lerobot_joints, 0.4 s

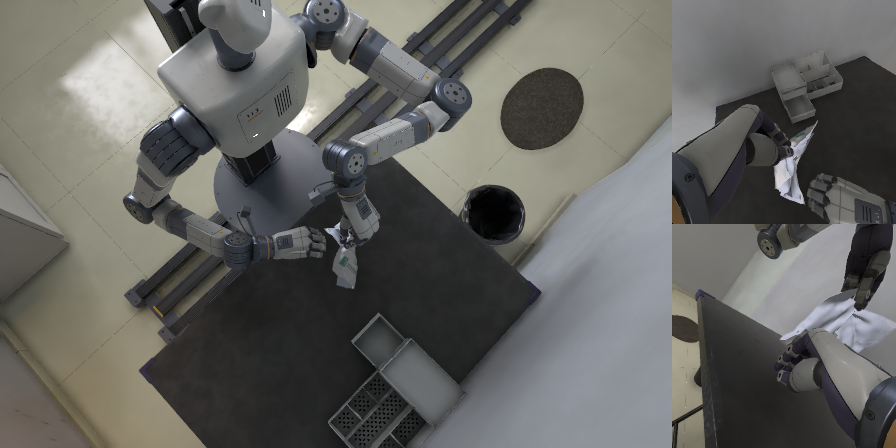R joints -20 23 -2 133 -109 51 129, 379 -95 764, 36 48 -80, 42 68 60, 0, tips 14 42 124, 22 52 126, 4 51 125, -12 52 122, -27 54 109. L joints 77 18 -68 121 49 -96 102, 461 -75 949, -2 -41 -91, -100 -4 4, 0, tips 14 -40 125, 16 -53 126, 6 -45 63, -10 -43 56, -22 -42 51. Torso joints 572. Base. Camera 620 -260 2080, -18 17 -97, 69 72 0
{"right_j1.pos": -19.8, "right_j2.pos": 23.0, "right_j3.pos": -2.3, "right_j4.pos": 132.6, "right_j5.pos": -108.7, "right_j6.pos": 51.2, "right_j7.pos": 129.2, "right_grip.pos": 0, "right_thumb_x.pos": 14.2, "right_thumb_y.pos": 41.9, "right_thumb_z.pos": 123.9, "right_index_x.pos": 21.7, "right_index_y.pos": 52.4, "right_index_z.pos": 125.6, "right_middle_x.pos": 4.2, "right_middle_y.pos": 50.8, "right_middle_z.pos": 125.3, "right_ring_x.pos": -12.5, "right_ring_y.pos": 52.2, "right_ring_z.pos": 122.0, "right_little_x.pos": -27.4, "right_little_y.pos": 53.9, "right_little_z.pos": 109.3, "left_j1.pos": 77.2, "left_j2.pos": 17.7, "left_j3.pos": -68.0, "left_j4.pos": 120.7, "left_j5.pos": 49.0, "left_j6.pos": -95.7, "left_j7.pos": 101.7, "left_grip.pos": 0, "left_thumb_x.pos": 14.0, "left_thumb_y.pos": -40.0, "left_thumb_z.pos": 125.5, "left_index_x.pos": 16.3, "left_index_y.pos": -53.1, "left_index_z.pos": 126.1, "left_middle_x.pos": 6.3, "left_middle_y.pos": -45.2, "left_middle_z.pos": 62.5, "left_ring_x.pos": -10.2, "left_ring_y.pos": -42.8, "left_ring_z.pos": 55.6, "left_little_x.pos": -21.8, "left_little_y.pos": -41.6, "left_little_z.pos": 51.1, "t1.pos": 572.3, "forward.pos": 0.0, "left.pos": 0.0, "turn_left.pos": 0.0}

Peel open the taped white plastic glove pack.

{"right_j1.pos": -18.9, "right_j2.pos": 28.4, "right_j3.pos": 1.7, "right_j4.pos": 138.9, "right_j5.pos": -98.5, "right_j6.pos": 52.7, "right_j7.pos": 119.5, "right_grip.pos": 29, "right_thumb_x.pos": 14.2, "right_thumb_y.pos": 24.9, "right_thumb_z.pos": 123.9, "right_index_x.pos": 21.8, "right_index_y.pos": 68.2, "right_index_z.pos": 125.9, "right_middle_x.pos": 4.2, "right_middle_y.pos": 67.8, "right_middle_z.pos": 125.3, "right_ring_x.pos": -12.5, "right_ring_y.pos": 68.6, "right_ring_z.pos": 121.7, "right_little_x.pos": -27.1, "right_little_y.pos": 70.7, "right_little_z.pos": 109.4, "left_j1.pos": 77.2, "left_j2.pos": 17.7, "left_j3.pos": -67.9, "left_j4.pos": 120.7, "left_j5.pos": 49.0, "left_j6.pos": -95.7, "left_j7.pos": 101.7, "left_grip.pos": 0, "left_thumb_x.pos": 16.6, "left_thumb_y.pos": -61.7, "left_thumb_z.pos": 117.5, "left_index_x.pos": 20.6, "left_index_y.pos": -31.5, "left_index_z.pos": 116.6, "left_middle_x.pos": 6.3, "left_middle_y.pos": -45.0, "left_middle_z.pos": 63.1, "left_ring_x.pos": -10.4, "left_ring_y.pos": -43.0, "left_ring_z.pos": 55.2, "left_little_x.pos": -21.1, "left_little_y.pos": -40.8, "left_little_z.pos": 51.9, "t1.pos": 572.3, "forward.pos": 0.1, "left.pos": -0.1, "turn_left.pos": 0.0}
